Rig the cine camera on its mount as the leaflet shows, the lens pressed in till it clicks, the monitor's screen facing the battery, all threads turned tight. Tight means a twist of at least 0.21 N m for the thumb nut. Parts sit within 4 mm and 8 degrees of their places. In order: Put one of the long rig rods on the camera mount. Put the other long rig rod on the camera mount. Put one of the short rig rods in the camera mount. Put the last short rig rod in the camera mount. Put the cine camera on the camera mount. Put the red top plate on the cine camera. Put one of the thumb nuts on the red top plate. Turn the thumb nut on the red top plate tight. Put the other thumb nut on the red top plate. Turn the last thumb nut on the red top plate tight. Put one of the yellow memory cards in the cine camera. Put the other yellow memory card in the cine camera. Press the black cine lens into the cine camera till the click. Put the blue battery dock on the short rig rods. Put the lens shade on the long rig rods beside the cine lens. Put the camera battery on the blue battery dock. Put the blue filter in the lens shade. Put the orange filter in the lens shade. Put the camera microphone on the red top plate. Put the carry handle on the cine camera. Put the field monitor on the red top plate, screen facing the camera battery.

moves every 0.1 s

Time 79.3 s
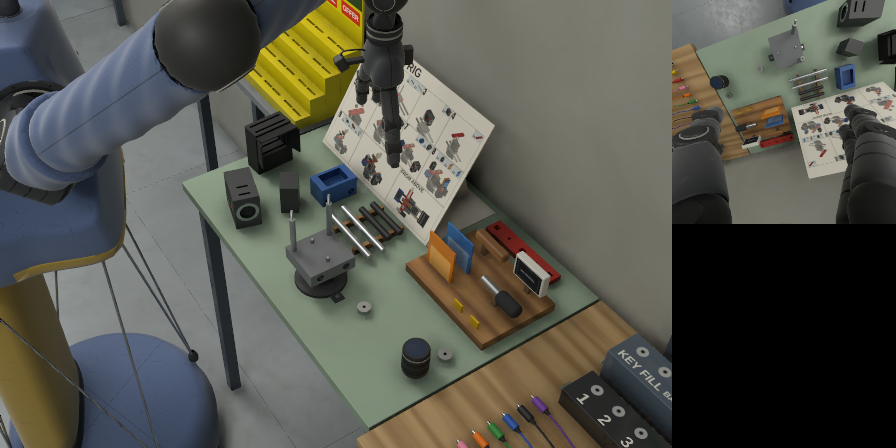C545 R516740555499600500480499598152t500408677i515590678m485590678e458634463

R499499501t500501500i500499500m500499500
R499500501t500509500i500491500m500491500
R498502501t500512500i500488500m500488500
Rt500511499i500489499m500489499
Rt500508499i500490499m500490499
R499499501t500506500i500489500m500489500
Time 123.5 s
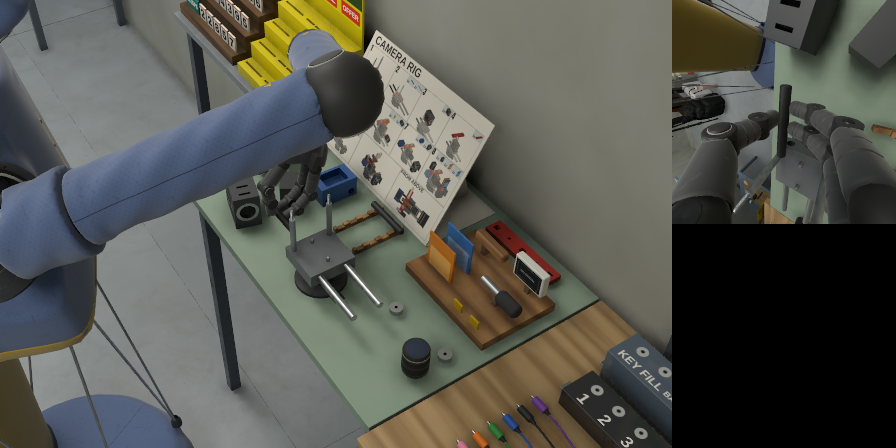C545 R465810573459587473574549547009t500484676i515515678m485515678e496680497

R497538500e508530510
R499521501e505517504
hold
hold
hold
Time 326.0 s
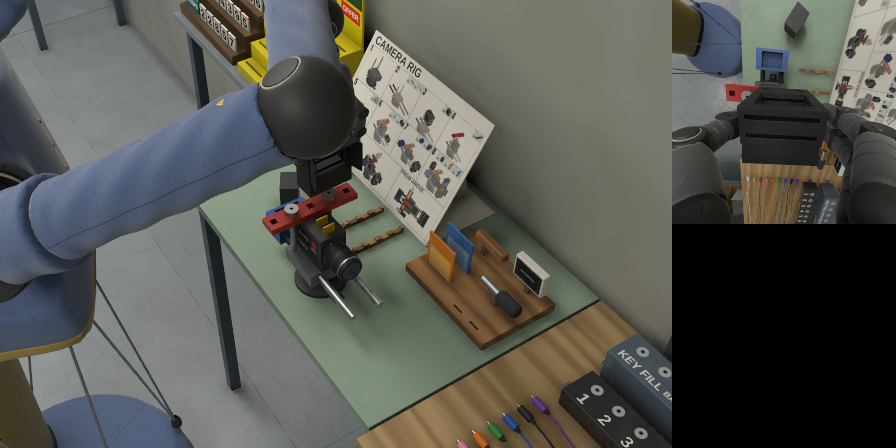C545 R492757561500600501583500556089t500442676i515554678m485554678e486654455

R523491446499501500500e481483452
R522495446e476480454
R522499446e479488455
R522506446499501500500e486501456
R523514446e494514456
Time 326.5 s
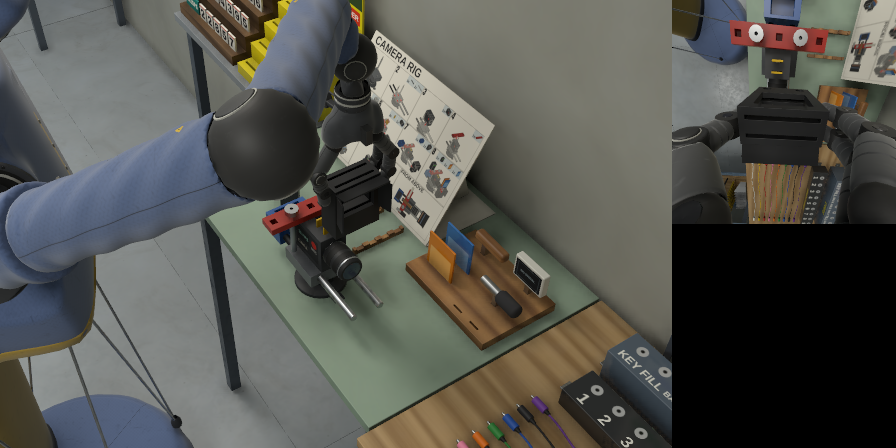C545 R504758532499600501584500555089t500442676i515554678m485554678e476648431

R522524450e498520460
R519531456499501499500e501523465
R515540463e505527472
R512547471e509530478
R509554479500501500500e512532485
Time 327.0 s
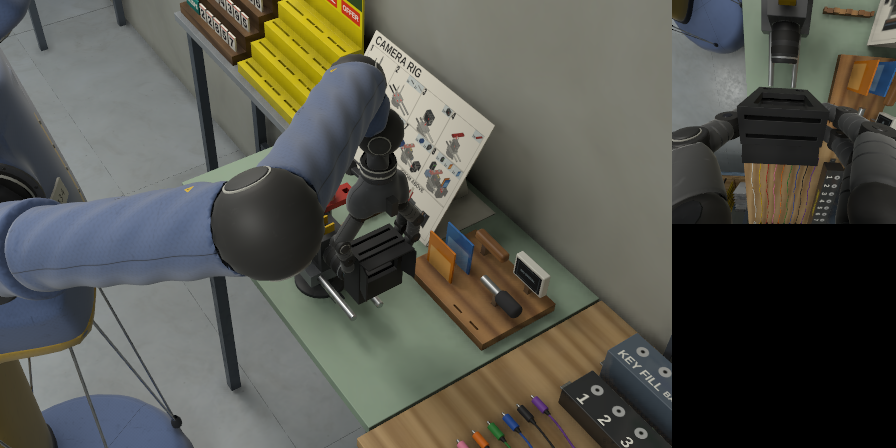C545 R513779511499600501584500554089t500442676i515554678m485554678e477660414

R506557485e515534490
R503550492e516538492
R500541496
R499525499
R499509500
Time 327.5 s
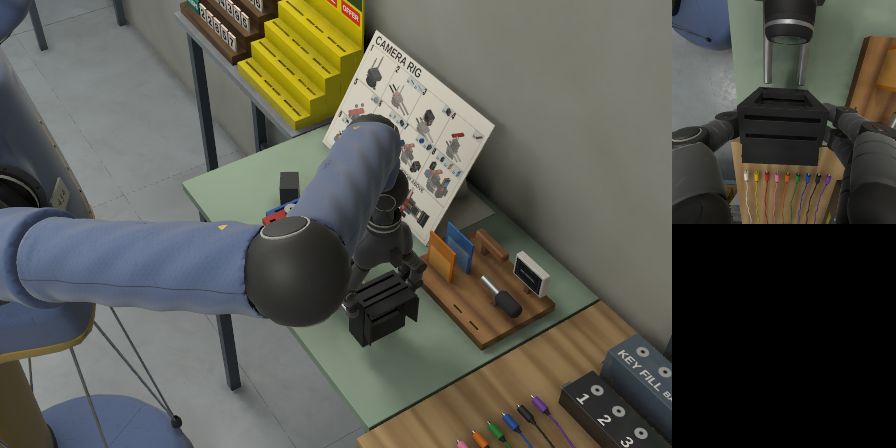C545 R515801507499600501585500553089t500442676i515554678m485554678e483675411

R499499501500500499500
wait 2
R499498501
hold
R499497502
hold
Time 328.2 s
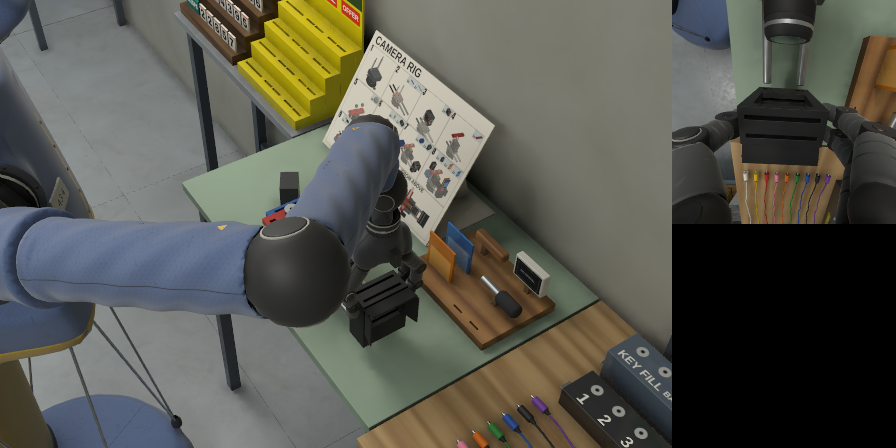C545 R515801507500600501585500553089t500442676i515554678m485554678e483676411

R499498502
hold
hold
R496498504
R493498507
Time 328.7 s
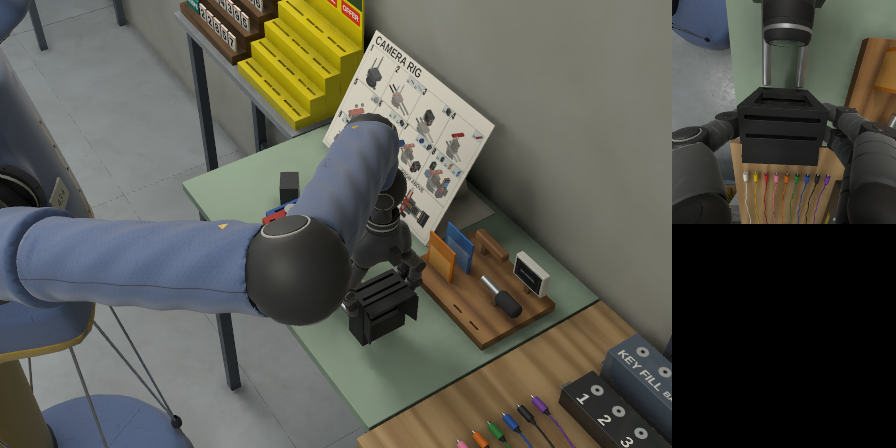C545 R514801508500600501585500553089t500442676i515554678m485554678e484676411

R492498509
R494498508
R496498505
hold
hold
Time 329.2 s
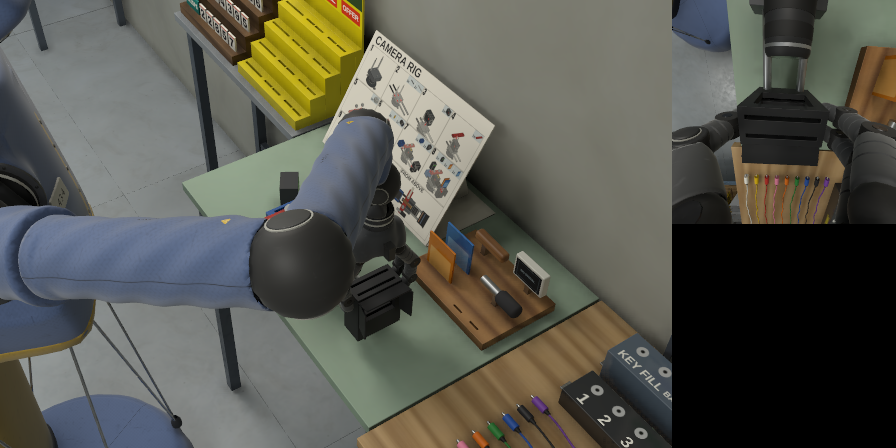C545 R512801511500600501585500553089t500442676i515554678m485554678e485675413

hold
R495498506
R492498511
R491498514
R492497513
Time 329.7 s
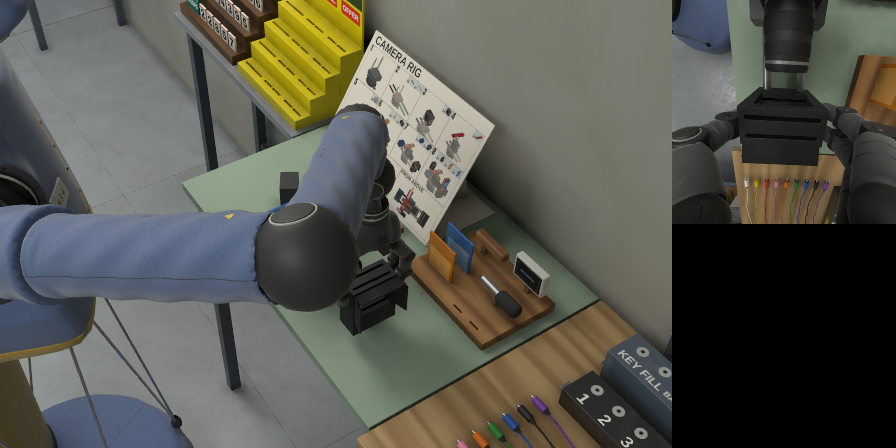C545 R510801515500600501585500553089t500442676i515554678m485554678e486675416

R492498511e503498508
R493498508
hold
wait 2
R499499501t500516499i500487499m500487499
R500499500t500500501i500500501m500499500
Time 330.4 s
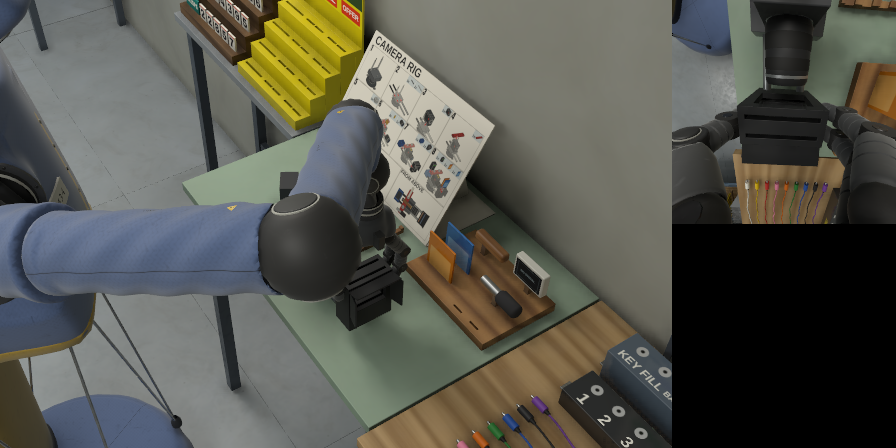C545 R508801517500600500585500553090t500441676i515554678m485554678e487674419

R500499500500500500500t500499500i500501500m500501500
R499497500t500498500i500503500m500503500
R499486500t500497500i500504500m500504500
R499475500t500493500i500509500m500509500
R498469501t500492500i500509500m500509500
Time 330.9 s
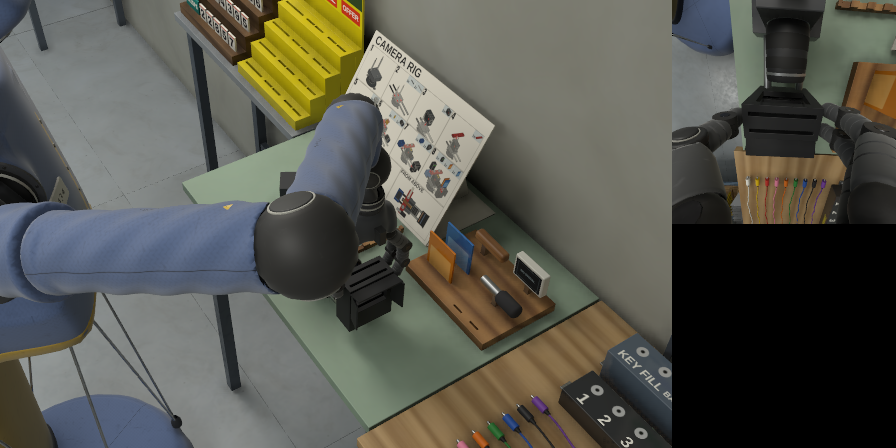C545 R509796517500600501585500553101t500436677i515559678m485559678e485672417

R498471501t500497500e491485498
R499480501
hold
hold
hold
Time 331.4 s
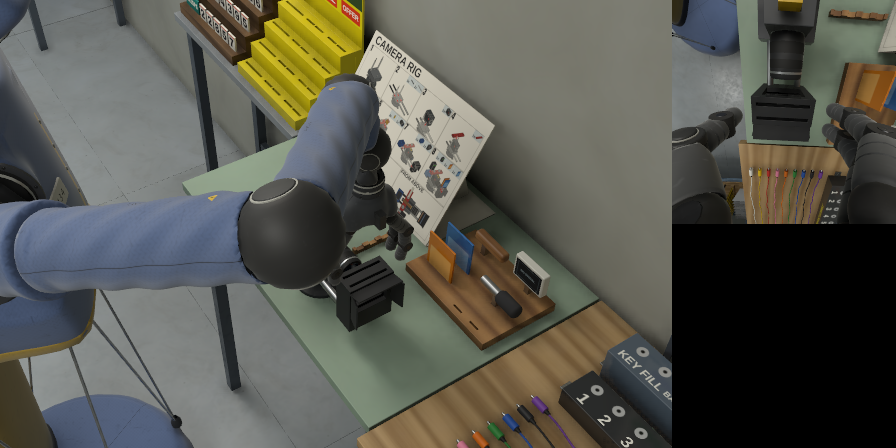C545 R509788517500600501585500553110t500433677i515565678m485565678e482667417

hold
hold
R498498501
hold
R498499501
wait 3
R495491510500494500500t500513500i500492500m500491500
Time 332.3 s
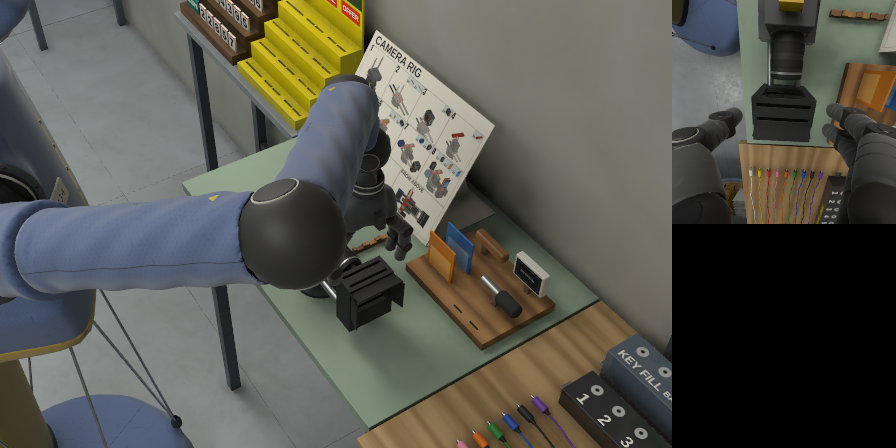C545 R508788517500600501585500553110t500433677i515565678m485565678e482667417

R490483521500488500500t500516500i500489500m500488500
R483480536499484500500i500489500m500488500
R478483546499482500500t500505500i500488500m500488500e506483539
R476486553500483500500i500490500m500495500e507485545
R475489555500484500500t500502500i500495500m500495500e507488547
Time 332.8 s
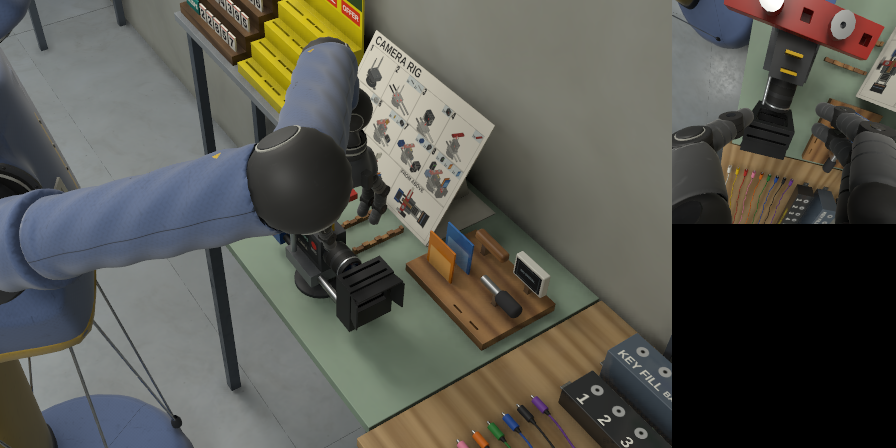C545 R500780535500600500567500574079t500448677i515549678m485549678e484660434

R475493554500485500500t500503500i500496500m500496500e508493548
R475496553500486500500t500504500e507495548
R474498555501486500500i500497500m500498500e506497550
R475500555501487500500t500509499i500492499m500493499e505498551
R475502554501487500500t500503500i500498500m500497500e504501552
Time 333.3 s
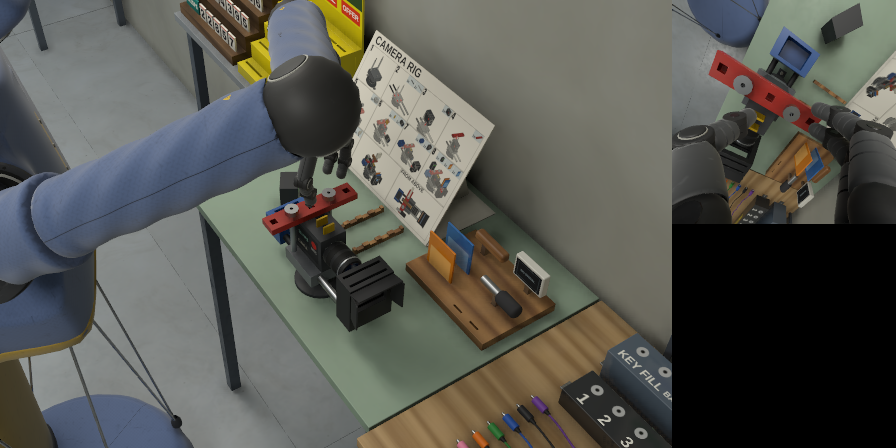C545 R488779563500600500546500589069t500453677i515544678m485545678e487656461

R475506554500487500500t500499500i500502500m500501500e503503553
R476511553500486500500t500497500e502507553
R475514554501485500500e500509554
R477520551501485500500i500501500e500512553
R479526547501485500500e500516550
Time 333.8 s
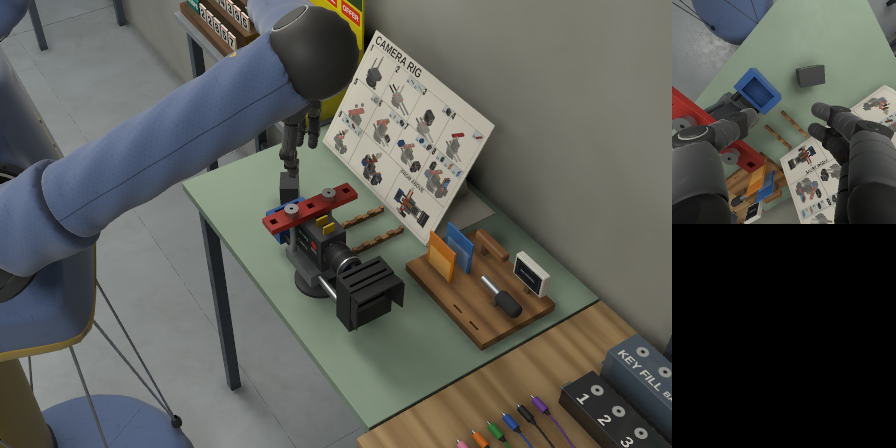C545 R476785591500600500522500598070t500453676i515545678m485545678e487658491

R481535541501483500500e502522548
R485541533501484500500e503526541
R490540521501489500500e505526529
R494535511501494500500e506524518
R498519503
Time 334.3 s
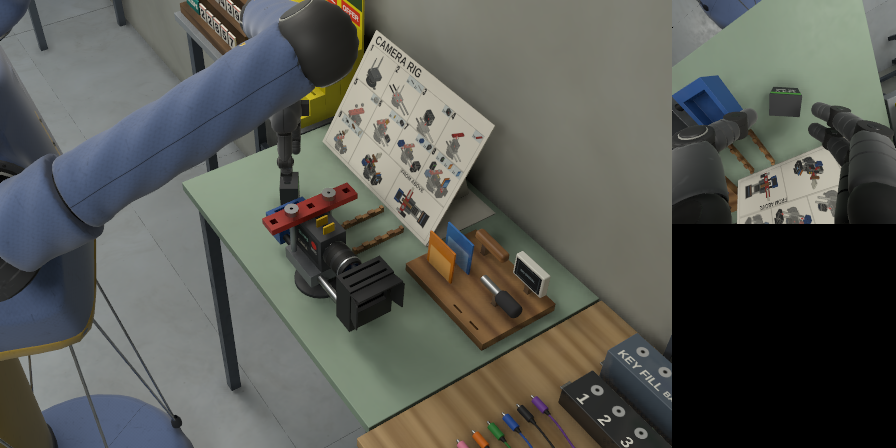C545 R469805606499600500500500600070t500453676i515545678m485545678e488669510

R499506500
R499499499
R499499500
hold
hold
R500499500
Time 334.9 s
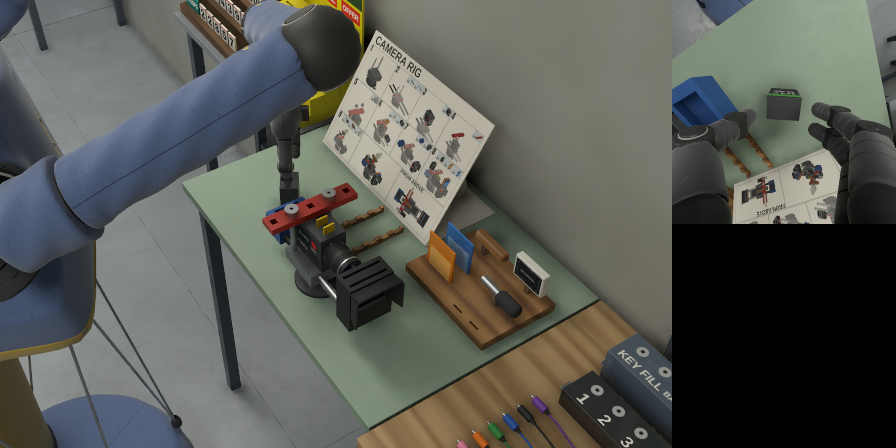C545 R469806606499600501499499600070t500453676i515545678m485545678e488670510

R500500500
R500500500
hold
hold
R499508501
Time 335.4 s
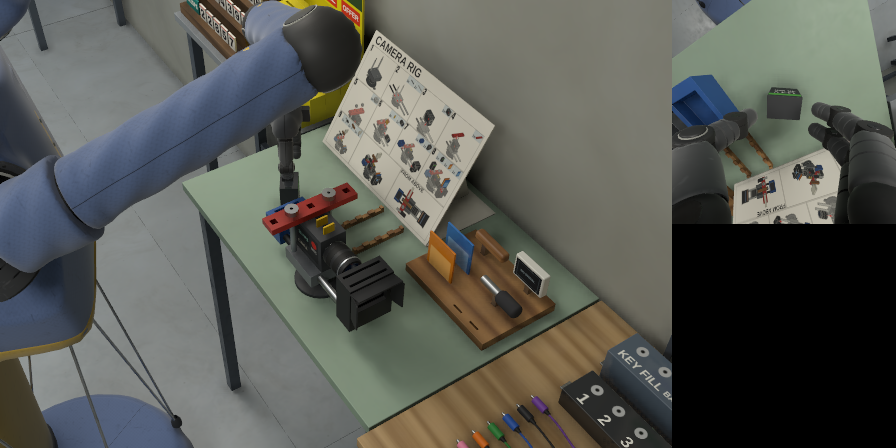C545 R470807606499600501499499600070t500453676i515545678m485545678e489670510

R499518501
R498524501499500500500
R499523502
R498519501
R498514500500501499500e502509505
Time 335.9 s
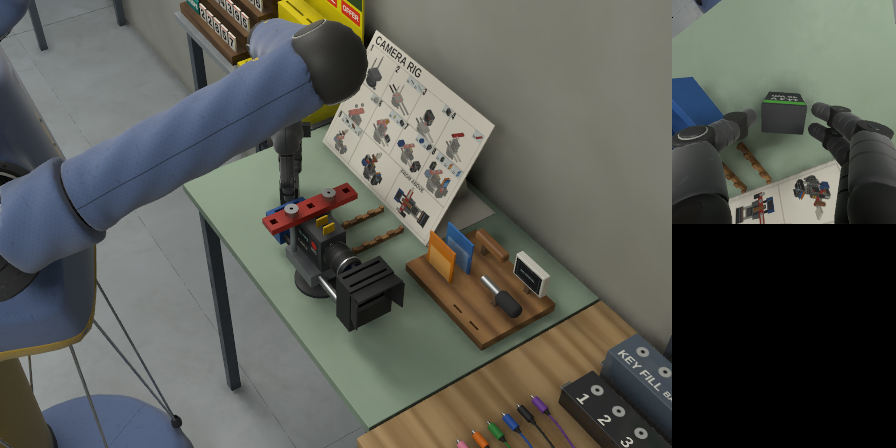C545 R470818606499600500499500600070t500453676i515545678m485545678e491678514

R498506500
hold
R499499501
hold
Rt500504500i500496500m500496500
Rt500505500i500495500m500495500
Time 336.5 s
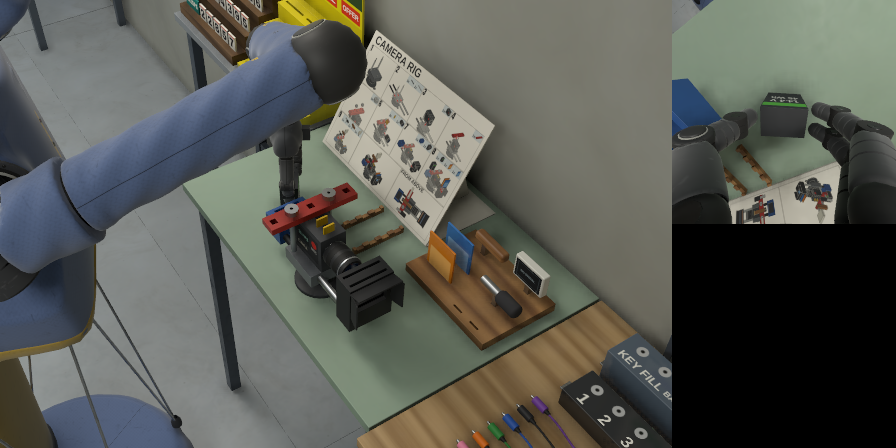C545 R470820606500600500500500600069t500454676i515545678m485545678e491679515

Rt500505500i500495500
Rt500505500i500495500m500495500
Rt500505500i500495500m500495500
Rt500505500i500495500m500495500
Rt500501500i500495500m500495500
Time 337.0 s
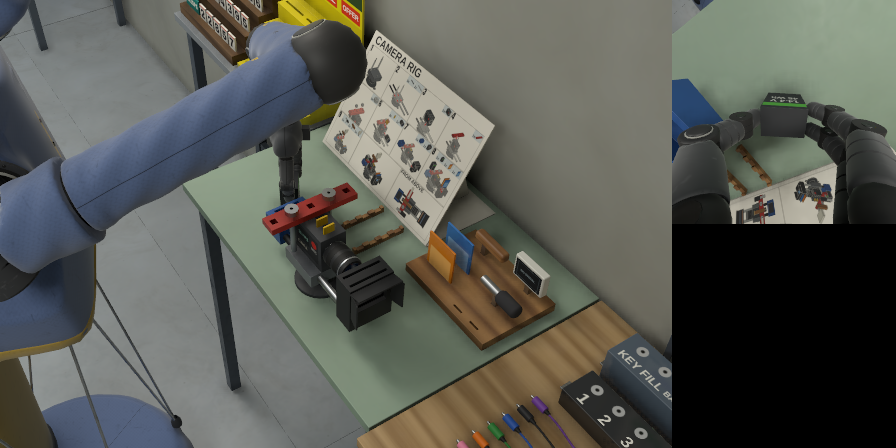C545 R470819606500600500500500600054t500461677i515537678m485537678e491679515

Rt500499500i500499500m500500501
Rt500510498i500493499m500493499
Rt500522494i500486496m500486496
Rt500529491i500479494m500479494
hold
Rt500528491i500478494m500479494
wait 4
R498498501
hold
hold
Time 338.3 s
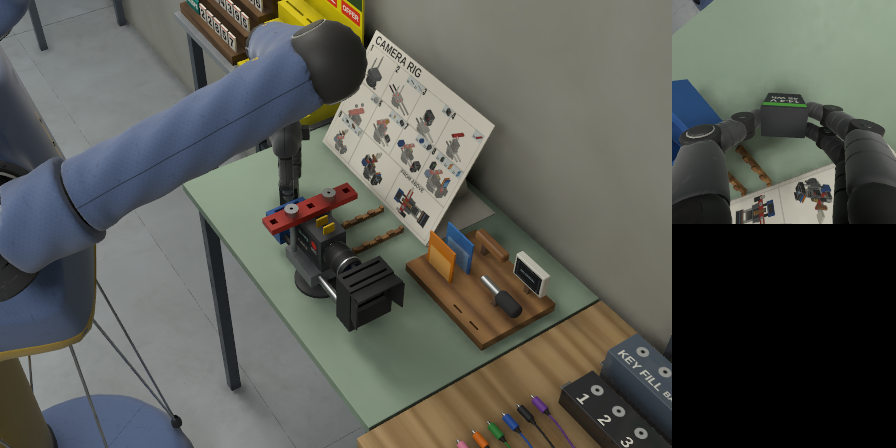C545 R469820606500600500500500600050t500463676i515535678m485536678e491679515

R499498500
hold
R499496500
R499486500
R499473500500498500500
R499460497500489500500e491471489
R499451494500478500500e486461486
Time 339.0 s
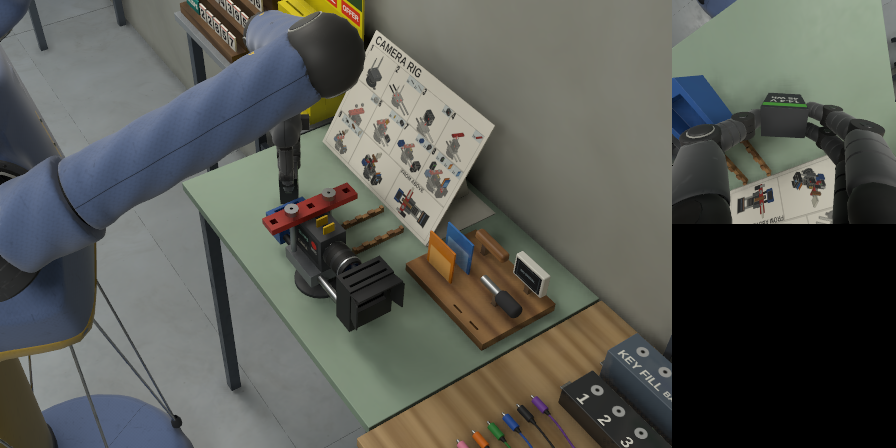C545 R469810605500600500494500600050t500463676i515535678m485536678e489672512

R499451489499468500500e484458483
R499458485499462500500e484461482
R500468481499460500500e486466481
R501474478499459500500e487470480
R501480475498459501500e489474479
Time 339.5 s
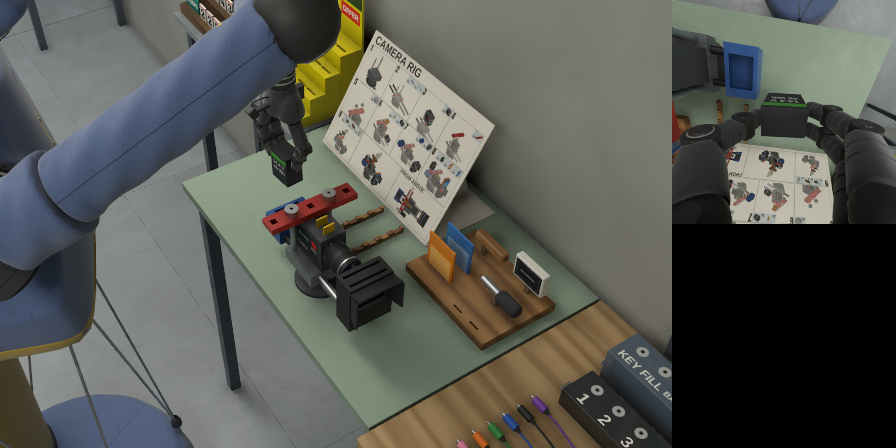C545 R470791597501600500434501575050t500463676i515535678m485536678e481652501

R500486474498459501500e489478480
R501491474499459500500e491482480
R500496474499459500500e492484482
R500499475499459500500e493486485
R500503477498459501500e494490488
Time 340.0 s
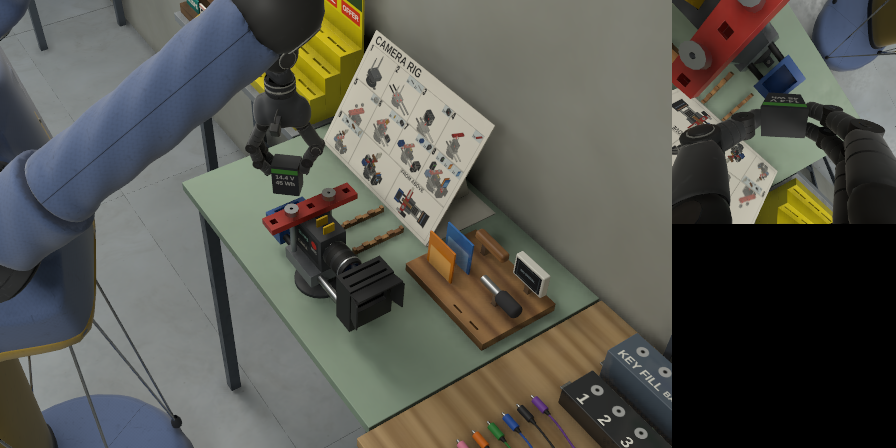C545 R470787583501600499401501511050t500463676i515535678m485536678e476642491

R500505481498459501500e495492492
R500507485499461501500e496494496
R500508489499467500500
R499508493499475500500
R499504497499487500500
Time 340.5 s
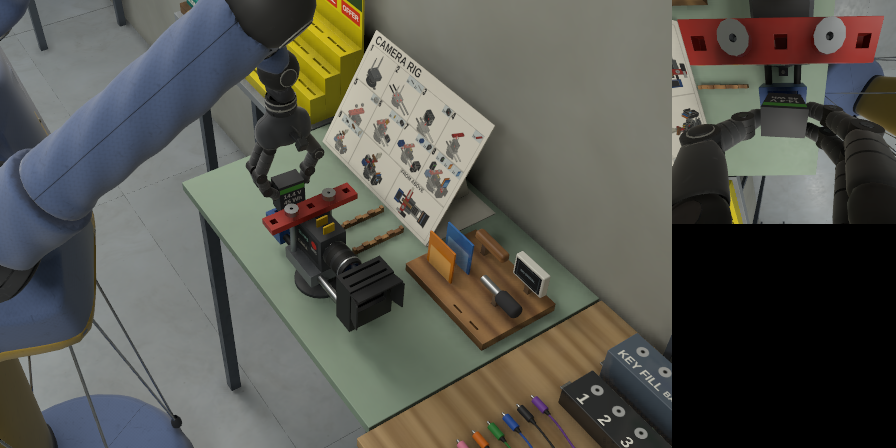C545 R471792575501600498413500450050t500463676i515535678m485536678e474638490

hold
R499498501500500500500
R498498501
hold
hold
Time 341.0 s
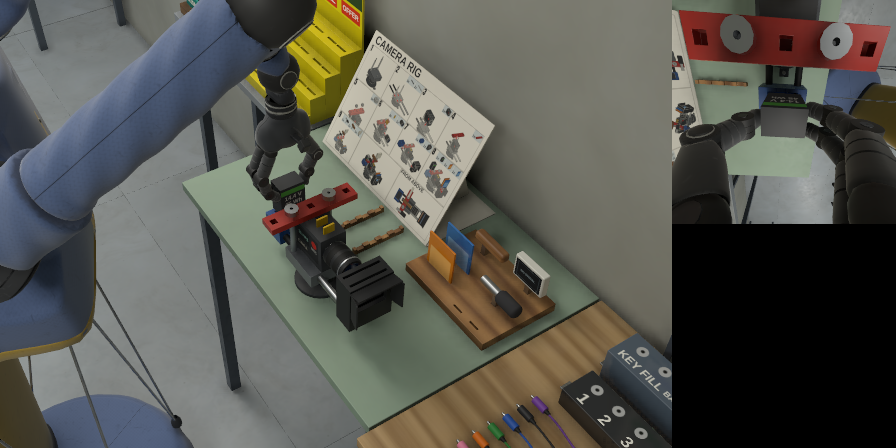C545 R471792575501600498415499447050t500463676i515535678m485536678e474639490

R499503502500500499500
R500508503
R500510502
R500507501
R499503501
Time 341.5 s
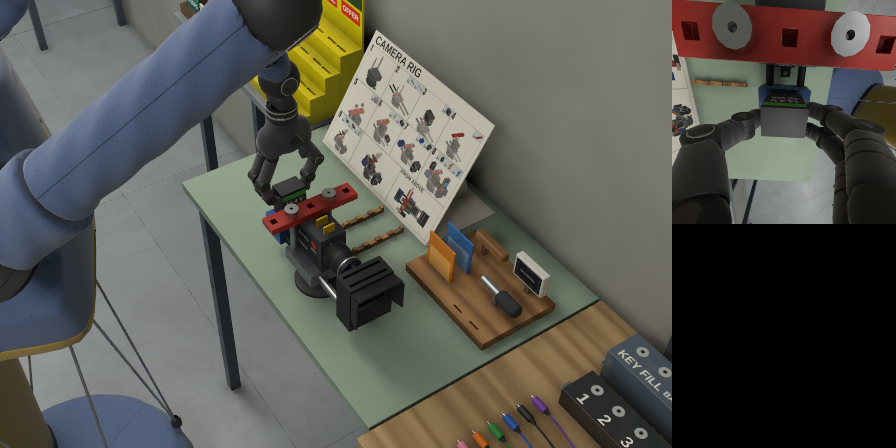C545 R471797576501600498415500447050t500463676i515535678m485536678e475641492

hold
hold
hold
R499504500
R499509500e503506505
R500508499
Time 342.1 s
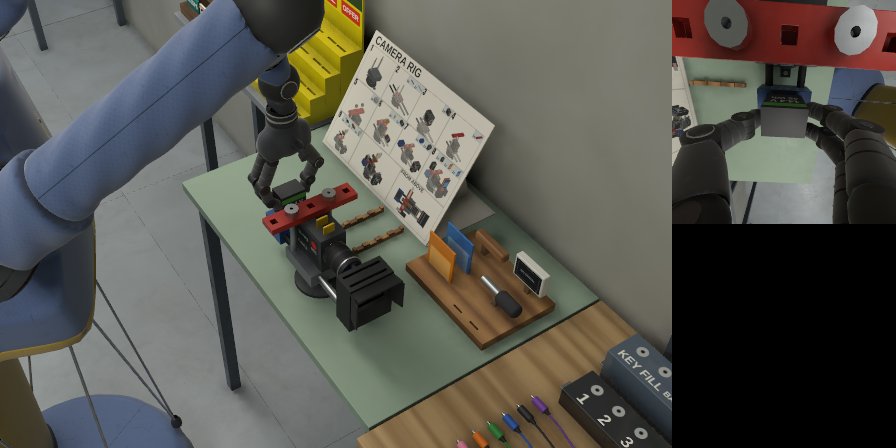C545 R471799576501600498415500447050t500463676i515535678m485536678e476643493

R500502499501500500500
R500498498
R499498499
hold
hold
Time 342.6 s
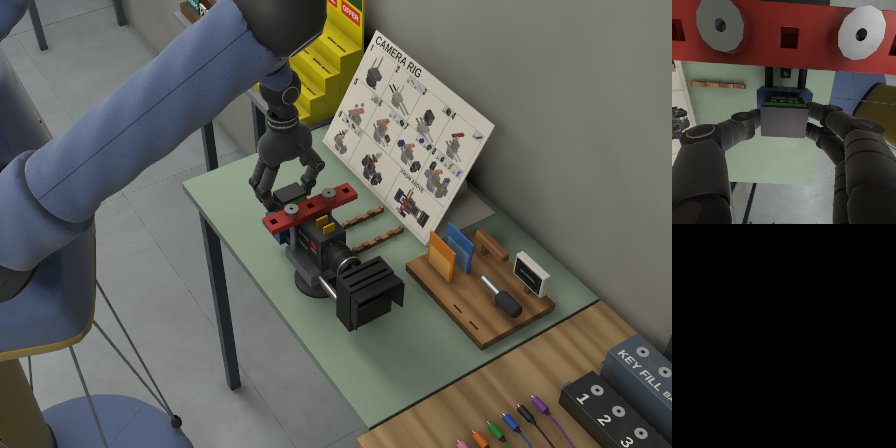C545 R471800575501600499415500447050t500463676i515535678m485535678e477643492

R499499501t500521494i500484496m500484496
R498499502t500507499i500494499m500494499
Rt500499500i500501500m500501500
R499497501t500498500i500502500m500502500
R499491501t500497500i500503500m500503500
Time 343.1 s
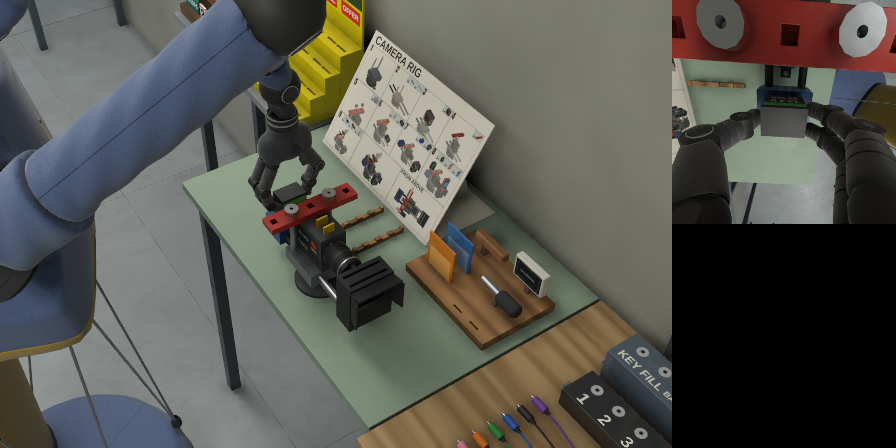C545 R471800575501600499415500447054t500461676i515537678m485537678e477643492

R499483501t500497500i500504500m500504500
R498478501t500494500i500507500m500507500
R498479500
R499487500
R499495501m500501500
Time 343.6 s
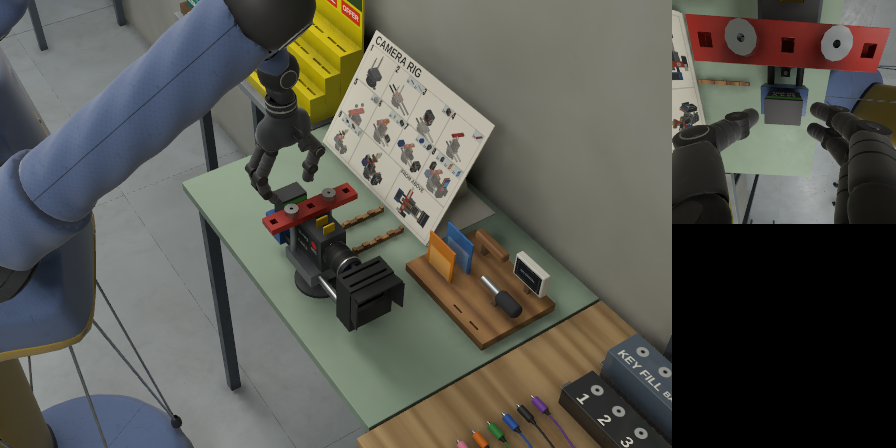C545 R471791575501600499415501447067t500455676i515544678m485544678e474638488

hold
hold
R502487500500506500500t500504500i500496500m500496500e496494493
R507475499500515500500t500512500i500488500m500488500e494490486
R514471497501527499500t500512500i500488500e497493480
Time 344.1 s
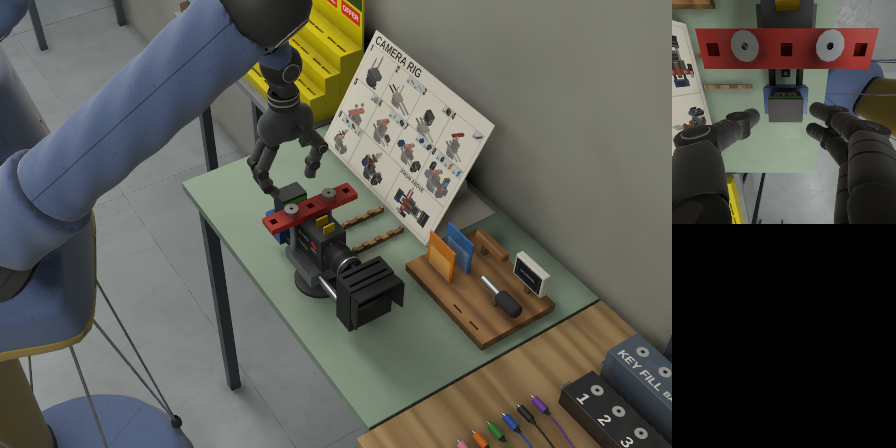C545 R473787575501600499410500456059t500459676i515541678m485540678e472636486

R521476495501537499500t500512500i500488500m500488500e503501479
R529482494501543499500t500512500i500488500m500488500e508506479
R536487493501545499500t500512500i500488500m500488500e511510480
R541492492502544499500t500511500i500488500m500488500e513513482
R545495491502543499500t500506499i500495499m500495499e514516483
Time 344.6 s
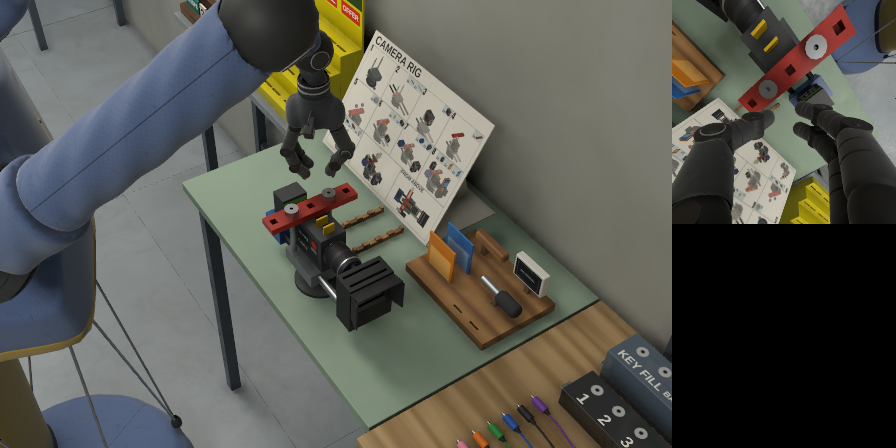C545 R489778571502600500404501527022t500478676i515522678m485522678e475639475

R549499490502544499500t500502500i500497500m500498500e516520485
R552503489501544499500t500505499i500496499m500496499e517523488
R554506489501544499500t500513495i500489497m500490497e518525489
R555509489502544499500t500502500i500498500m500499500e519528491
R554512490502544499500t500496502i500502501m500501501e519529492
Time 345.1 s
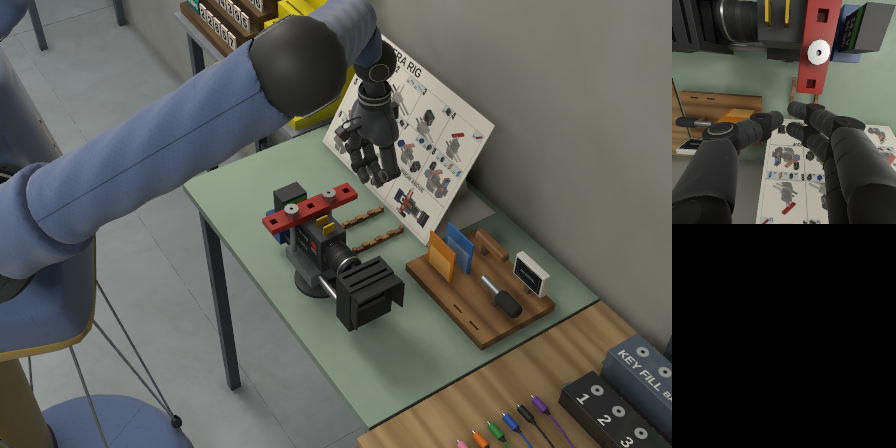C545 R517781565502600501453500588003t500488674i515513676m485514676e484650468

R553513489502543499500e519530494
R552515489502544499500e519532496
R548516491502543499500e518533498
R544516492502544499500e517533499
R541516492502544499500e516533499
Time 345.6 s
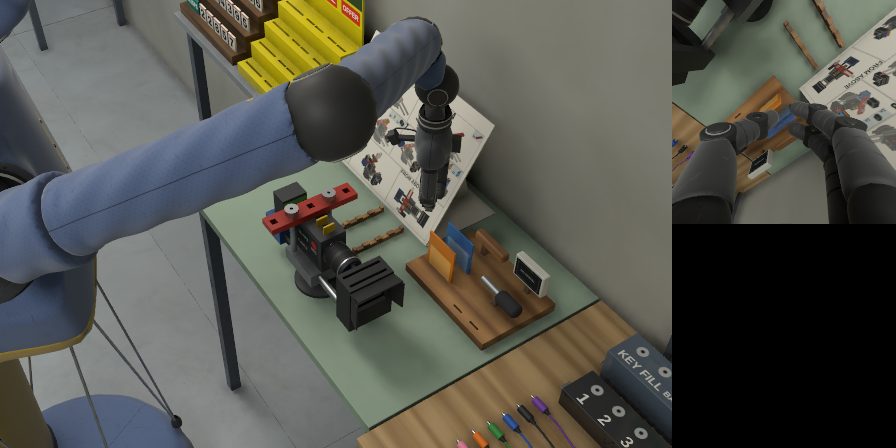C545 R544789559502600502529497596013t500481677i515517678m485517678e493665466

R535517493502544499500e515533499
R528517495503543499500e513531498
R520515497502535499500
R512513498501526499500
R505508501501514499500
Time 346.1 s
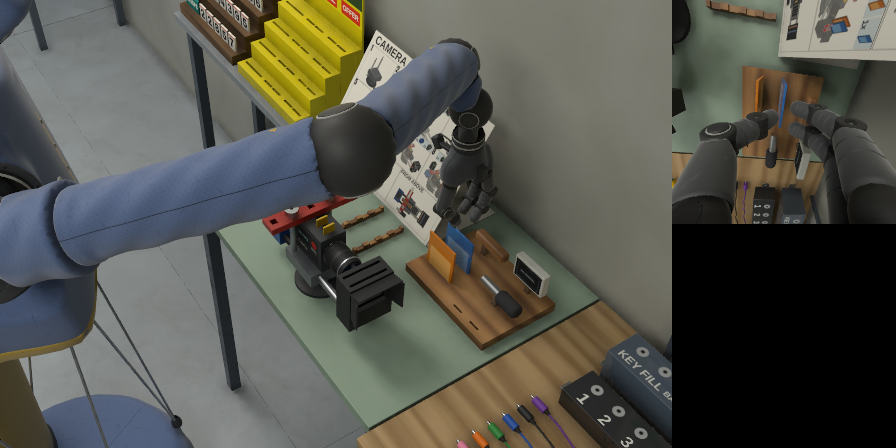C545 R558798556504600503583495556013t500481677i515517678m485517678e499679465

hold
hold
hold
hold
R498511500499500501500
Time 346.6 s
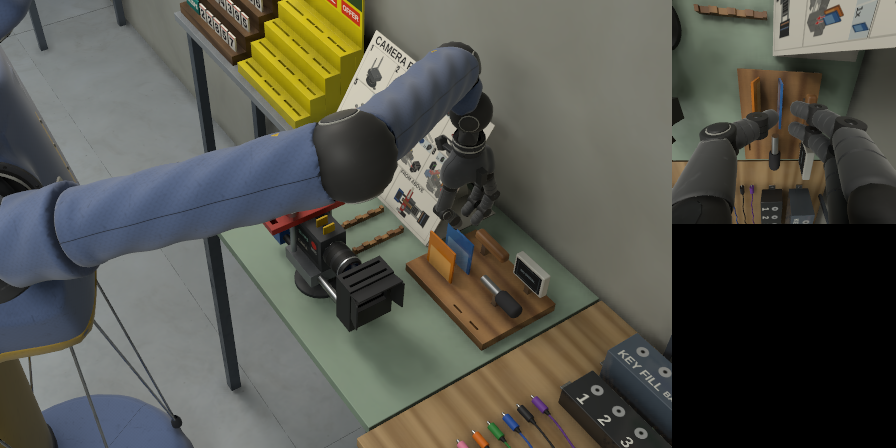C545 R558799556505600503585494553013t500481677i515517678m485517678e499680464

R497523500499499502500
R497527500499499502500
R498519500
R498509501
hold
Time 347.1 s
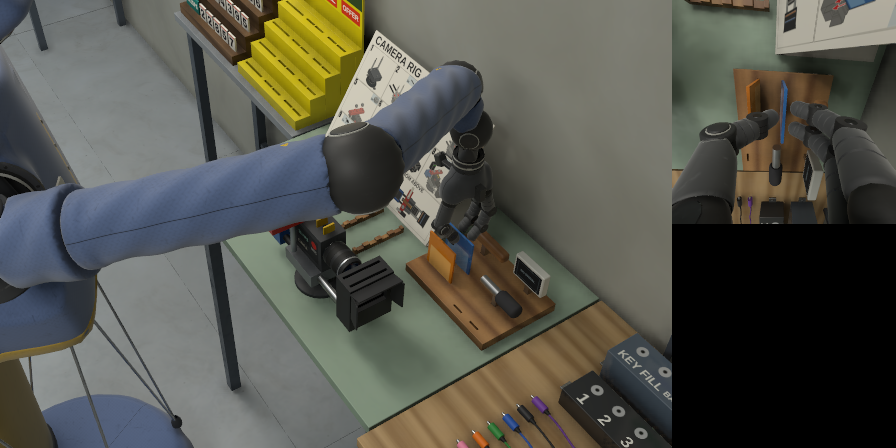C545 R557810556502600502585497553013t500481677i515517678m485517678e501687466

hold
hold
Rt500504500i500496500m500497500
Rt500505500m500496500
Rt500505500i500495500m500496500
